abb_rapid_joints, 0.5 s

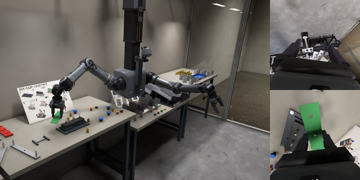R joints 12 134 -70 76 -55 49 -79, 63 -809 962, -11 -2 -99, -67 -74 9, 49. L joints 78 8 -22 37 -17 -87 20, 807 307 978, 43 37 -83, -9 93 36, 94. Torso joints 253. Base. Camera 1464 -1425 1658, -67 68 -31, 70 71 5
T_ROB_R: MoveAbsJ [11.6,133.9,-69.5,76.2,-55.1,49.4,-79.1], vmax, fine, tool0;
T_ROB_R: g_MoveTo 49.3;
T_ROB_L: MoveAbsJ [77.8,8.0,-22.3,37.2,-17.4,-87.3,20.4], vmax, fine, tool0;
T_ROB_L: g_MoveTo 94.0;
Set_torso [252.7];
Set_base [0.0,0.0,0.0];

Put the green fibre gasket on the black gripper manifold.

T_ROB_R: MoveAbsJ [14.6,136.7,-62.9,83.0,-64.6,44.6,-57.5], vmax, fine, tool0;
T_ROB_R: g_MoveTo 39.4;
T_ROB_L: MoveAbsJ [77.8,8.0,-22.2,37.3,-17.4,-87.4,20.4], vmax, fine, tool0;
Set_base [0.0,-0.1,0.0];
